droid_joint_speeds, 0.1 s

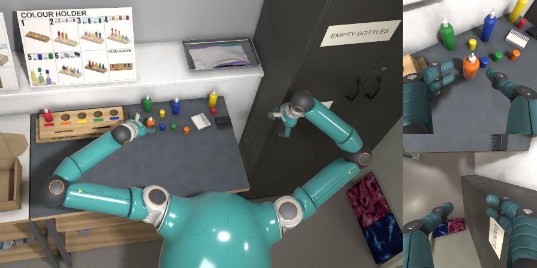R joints 139 85 -57 113 113 -108 54, 451 -220 222, 25 6 -97, 94 22 25, 53, tips 0 -36 145, 12 34 147, -12 34 147. L joints 116 126 -75 140 -93 38 -60, 494 296 97, 70 -31 -65, -39 -92 2, 51, tips 0 35 145, 12 -33 146, -12 -33 147. Torso joints 271. Base. Camera -494 199 1526, 56 -8 -83, 3 -99 11

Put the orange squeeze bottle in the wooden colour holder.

[0.00, 0.00, 0.00, 0.00, 0.00, 0.00, 0.00, 0.58, 0.000, 0.000, 0.000, 0.000, 0.000, 0.000, 0.000, 0.000, 0.000, -0.07, -0.11, -0.04, -0.02, -0.21, -0.06, 0.15, 0.61, 0.000, 0.000, 0.000, 0.000, 0.000, 0.000, 0.000, 0.000, 0.000, 0.000, 0.000, 0.000, 0.00]
